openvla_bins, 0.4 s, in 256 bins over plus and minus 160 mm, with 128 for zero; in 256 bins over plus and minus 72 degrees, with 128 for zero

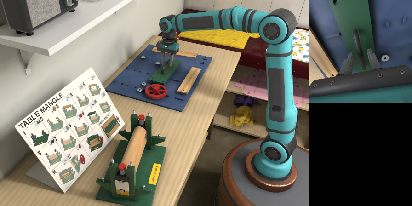R 69 -222 1701, -4 82 57, -92 -26 31, 37. Base. Camera 934, 1 -79 -61

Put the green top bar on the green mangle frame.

128 128 128 128 128 128 0 128 128 128
